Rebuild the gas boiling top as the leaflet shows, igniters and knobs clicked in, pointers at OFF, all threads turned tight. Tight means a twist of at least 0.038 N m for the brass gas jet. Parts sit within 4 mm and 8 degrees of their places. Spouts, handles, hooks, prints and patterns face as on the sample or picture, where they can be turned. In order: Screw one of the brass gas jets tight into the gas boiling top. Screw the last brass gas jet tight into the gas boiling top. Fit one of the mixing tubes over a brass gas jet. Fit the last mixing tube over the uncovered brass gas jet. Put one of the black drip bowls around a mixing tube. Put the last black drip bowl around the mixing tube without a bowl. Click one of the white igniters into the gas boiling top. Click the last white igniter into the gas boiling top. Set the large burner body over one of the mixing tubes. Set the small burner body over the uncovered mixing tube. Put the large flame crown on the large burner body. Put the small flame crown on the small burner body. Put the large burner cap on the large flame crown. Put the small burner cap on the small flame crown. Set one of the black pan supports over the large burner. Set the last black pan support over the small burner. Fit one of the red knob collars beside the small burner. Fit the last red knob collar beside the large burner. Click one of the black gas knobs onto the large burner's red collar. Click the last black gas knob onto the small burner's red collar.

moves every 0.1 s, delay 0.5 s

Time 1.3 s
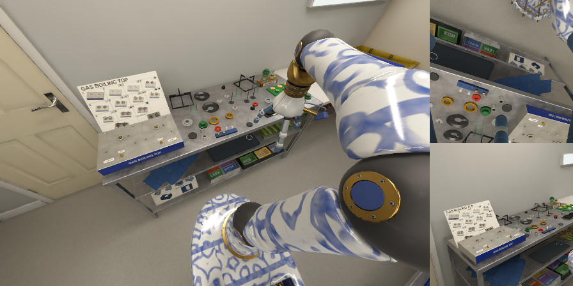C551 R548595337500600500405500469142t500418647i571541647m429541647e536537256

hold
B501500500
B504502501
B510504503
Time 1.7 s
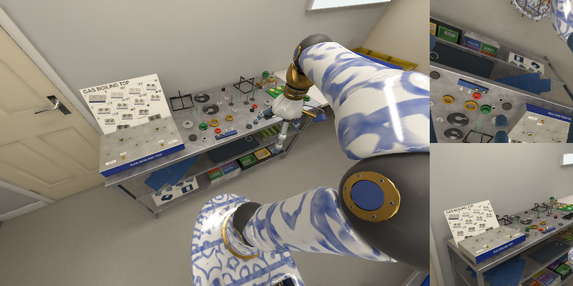C551 R548596336500600500405500469142t500418647i571541647m429541647e536536256

B517506505
B524508507
B530510509
B534512510
B538514511
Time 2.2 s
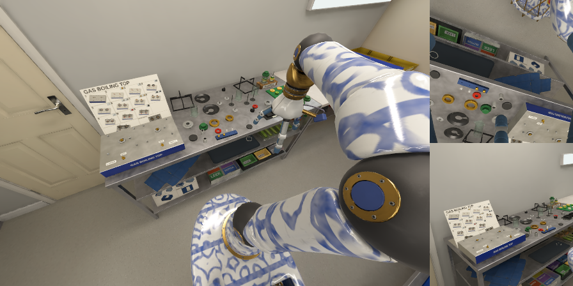C551 R548596337500600501405500469142t500418647i571541647m429541647e536536256

B542515513
B545516514
B546517514
B547517513
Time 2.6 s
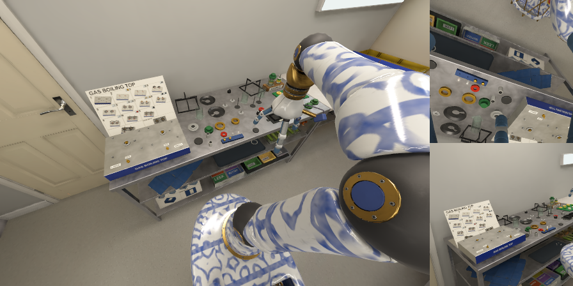C551 R548596337500600500405500469142t500418647i571541647m429541647e538536254

B547517514
R500500501 B546517514
B544516513
B542515512
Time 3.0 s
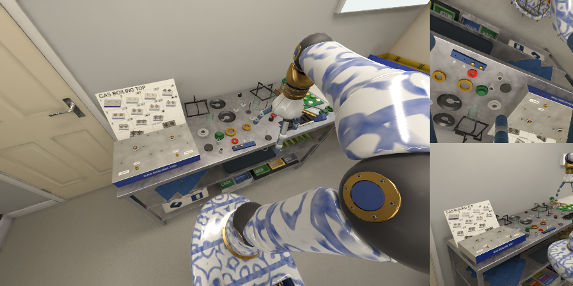C551 R548596336500600500405500469142t500418647i571541647m429541647e538536253

B538514511
B533512510
B528510508
B523508507
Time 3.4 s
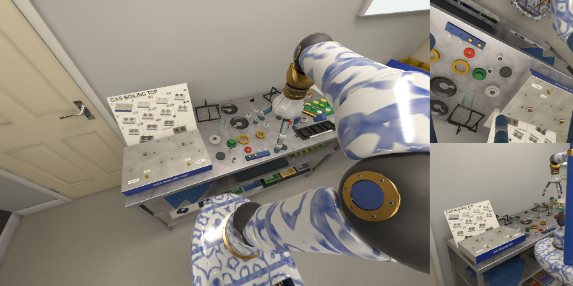C551 R548596337500600500405500469142t500418647i571541647m429541647e538536254

B516505505
B510503503
hold
hold
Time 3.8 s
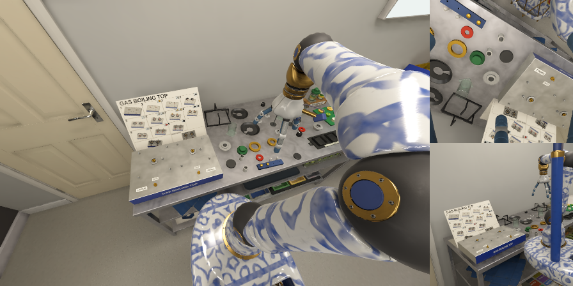C551 R548596337500600500405500469142t500418647i571541647m429541647e538536255

hold
hold
hold
hold
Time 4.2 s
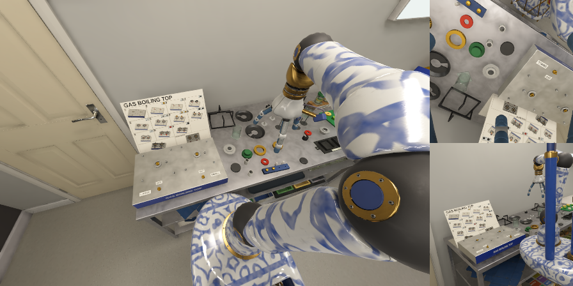C551 R548596337500600500405500469142t500418647i571541647m429541647e536536256

Rt500494497i505503497m495503497
Rt500485491i514508492m486508492
Rt500478485i520512486m480512486
Rt500479484i519511485m481511485
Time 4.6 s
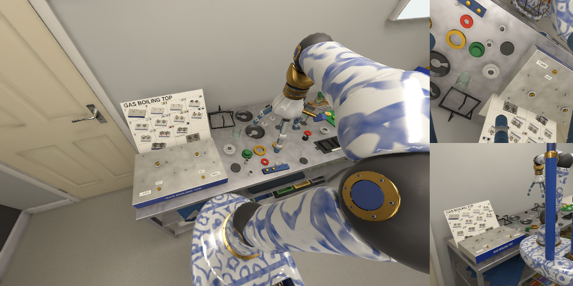C551 R548596337500600500405500469142t500418647i571541647m429541647e536536256

Rt500487489
hold
hold
hold
R501501500500505500500t500504502i497498502m503498502
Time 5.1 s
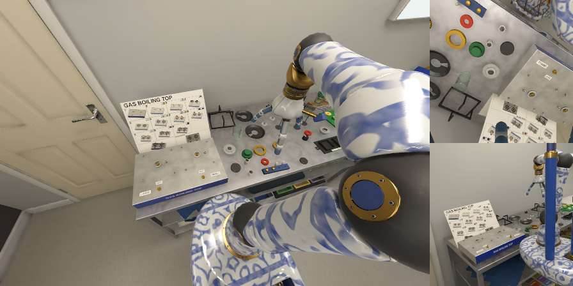C551 R548596337500600500405500469142t500404638i583548640m417548640e536536256

R502505501500510500500t500509508i492495506m508495506
R506516503500513500500t500511509i489494508m511493508
R510528505500516500500t500512510i489494508m511494508
R513539506500516500500t500513509i491495507m509495507
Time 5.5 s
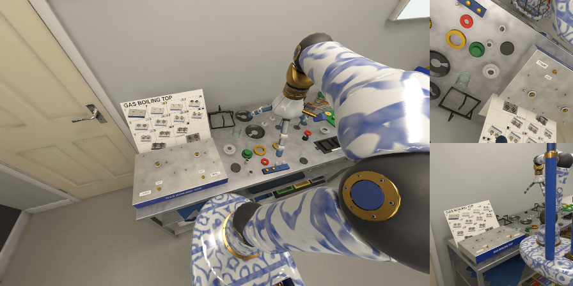C551 R548596337500600500405500469142t500391627i595555629m405555629e536536256

R514546507500515500500t500512508i490494507m510494508
R514549507501514500500t500511507i489494508m510494508
R514550507501512499500t500509504i490494505m511494505
R514550506501511499500t500508502i490494503m513493503
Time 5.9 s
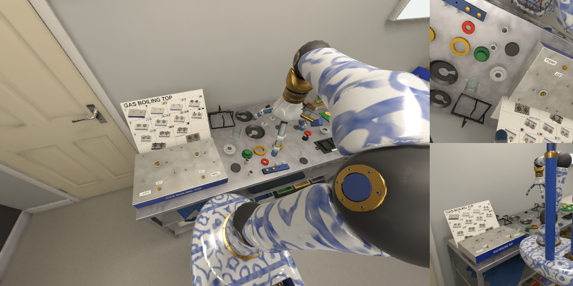C551 R550601338500600500401500485142t500401635i586550636m414549636e535536257

R514550507501511500500t500507500i491494501m511494501
R514550507501512500500i490494500m510494500
R513550506500512499500t500504500i490494500m509494500
R512551505500512499500t500507500i490494500m509494500
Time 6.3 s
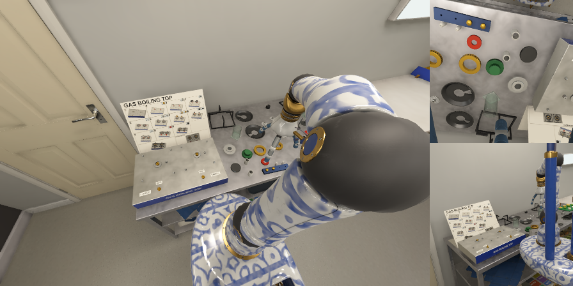C551 R556622341499600500400499508142t500415646i574543645m425543645e529534266

R511551505501512499500t500510500i489494500m510495500
R509548504501513499500t500510500i489494500m510495500
R507544503501513499500t500509500i489494500m510495500e506521537
R504533502501510500500t500508500i489494500m510494500e505517527
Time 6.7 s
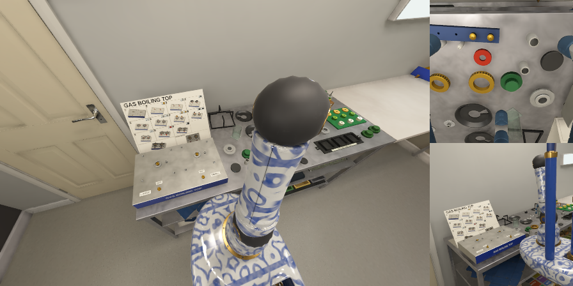C551 R561642343499600500403499523130t500424646i563536647m439535647e520536288

R501520501501507500500t500509500i490494500m510494500
R500509500t500509500i490494500m510494500
R500503499500501500500t500510500i490494500m510494500
Rt500509500i490494500m511494500
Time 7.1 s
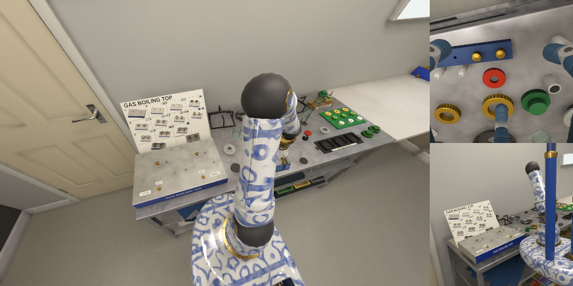C551 R567666345500600500410500544101t500436647i548528647m452528647e519545310

Rt500511500i489494500m511494500
Rt500512500i489494500m511493500
Rt500512500i489494500m511493500
Rt500512500i495497500m505497500
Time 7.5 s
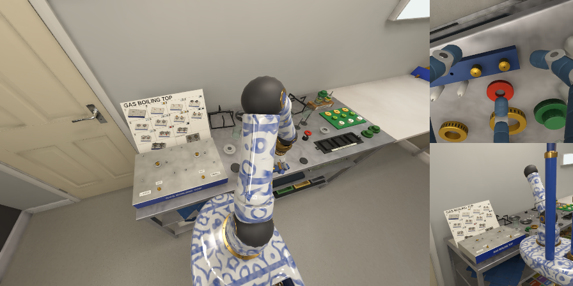C551 R567674346500600500414500551075t500447647i536520647m464521647e521551318

Rt500512500i495497500m505497500
Rt500512500
Rt500503499i496497498m505497498
Rt500511495i484491491m516491491
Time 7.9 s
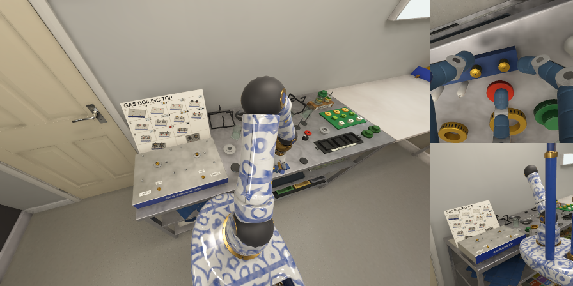C551 R567674346500600500414500552046t500461647i523513647m477513647e521551318

Rt500504500i500500501m500500499
Rt500502501i504502502m496503502
Rt500500502
R499504501t500507497i491495495m509495496
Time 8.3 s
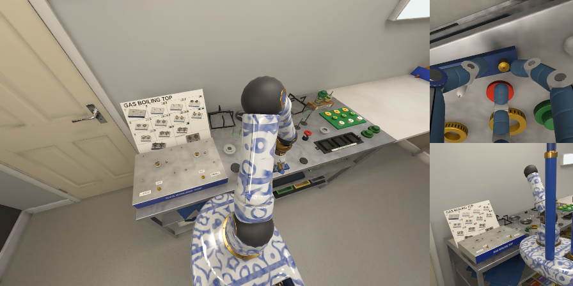C551 R567674346500600500414500552028t500474647i517510647m482510647e521551318

R497510501501500500500t500499501i502501501m498501501
R497513501t500499501
R499513500t500497502i506504503
R500510500
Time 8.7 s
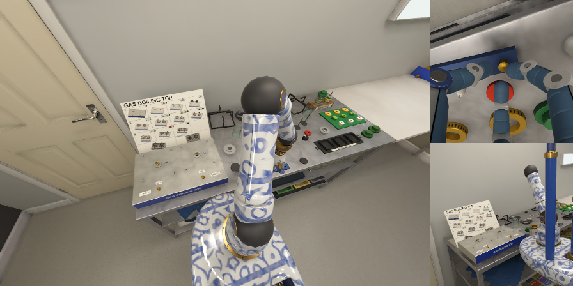C551 R567674346500600500414500551019t500480646i514508646m486508645e521551318

Rm499500500
hold
hold
Rt500504500i497498500m503498500
